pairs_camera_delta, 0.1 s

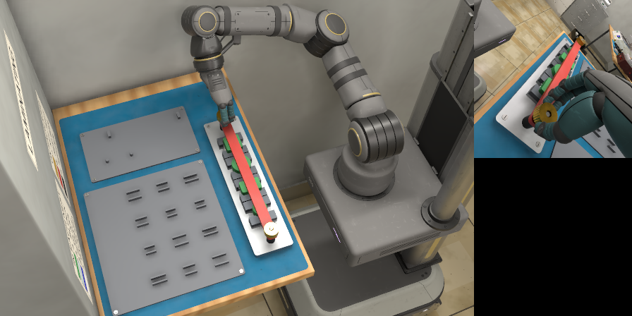R -31 -99 1381, 0 55 84, 31 79 -52, 24, tips 12 22 104, 20 58 105, 6 59 105. Base. Camera 1980, 0 -55 -83

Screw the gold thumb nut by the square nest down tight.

position x=+0 y=+0 z=+0 rotation rx=+0.0 ry=+16.7 rz=+26.1 grip=-16 thumb thumb_x=+2 thumb_y=+16 thumb_z=-5 index index_x=-2 index_y=-7 index_z=-2 middle middle_x=+0 middle_y=-7 middle_z=-2 | base forward=+0 left=+0 turn_left=+0.0
